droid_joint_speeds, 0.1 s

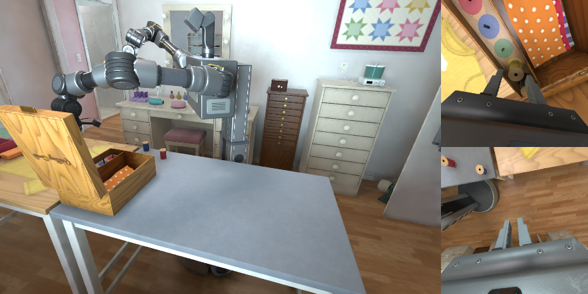R joints 137 42 -122 124 -73 29 107, 430 -299 332, 0 1 -100, 87 -50 0, 15. L joints 102 18 -121 64 -70 22 147, 647 252 158, 0 0 -100, -18 98 0, 48. Torso joints 778. Base. Camera 375 1159 590, -30 -85 -42, -95 32 3

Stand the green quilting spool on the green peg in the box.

[-0.01, -0.02, 0.00, -0.01, 0.00, 0.00, 0.00, 0.86, 0.07, 0.04, 0.22, 0.58, -0.03, -0.19, 0.14, 0.54, 0.000, 0.000, 0.000, 0.00]
